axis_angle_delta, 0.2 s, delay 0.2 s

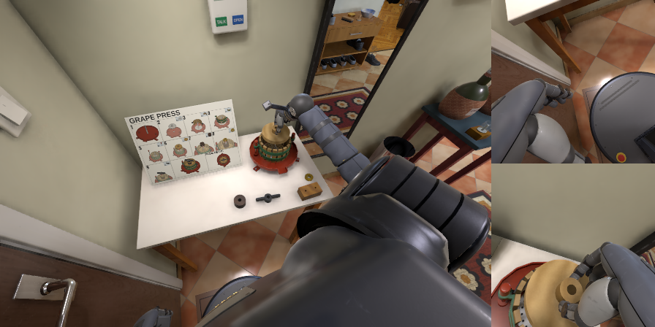R 489 -547 179, 11 12 -99, 78 -62 1, 17, tips 14 25 124, 15 68 125, 6 45 63, -10 42 56, -22 41 51. L 180 130 60, -48 -8 -87, -87 13 47, 96, tips 15 12 123, 21 -106 124, 4 -106 125, -13 -107 122, -28 -104 102. Base. Head -39 53. Camera 90 -75 743, 48 -36 -80, -63 -78 -2

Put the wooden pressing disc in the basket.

right position: 0.0 -0.1 -4.8; gripper: 0.2; thumb: 0.3 2.2 -0.7; index: 0.4 -2.2 -0.7; middle: 0.0 -0.1 0.0; ring: 0.0 0.0 0.0; little: 0.1 -0.1 0.1
left position: 0.0 0.0 0.0; rotation: 0.98 -0.17 0.06 0.1; index: 0.0 0.0 0.0; middle: 0.0 0.0 0.0; little: 0.0 0.0 0.0
base: 0.0 0.0 0.0
